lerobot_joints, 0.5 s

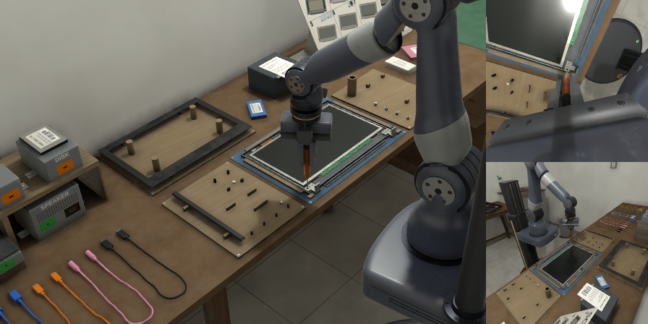R joints 0 18 109 -1 52 64, 395 1 897, 0 -1 -100, -89 -45 0, 13. Torso joints 439. Camera -263 1010 1816, 51 -61 -60, -80 -60 -7
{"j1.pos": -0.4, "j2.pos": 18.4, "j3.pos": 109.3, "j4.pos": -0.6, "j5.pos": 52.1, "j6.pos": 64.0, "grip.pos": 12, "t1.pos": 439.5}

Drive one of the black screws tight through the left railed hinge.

{"j1.pos": -0.2, "j2.pos": 18.9, "j3.pos": 109.8, "j4.pos": -0.4, "j5.pos": 51.1, "j6.pos": 14.6, "grip.pos": 0, "t1.pos": 439.5}
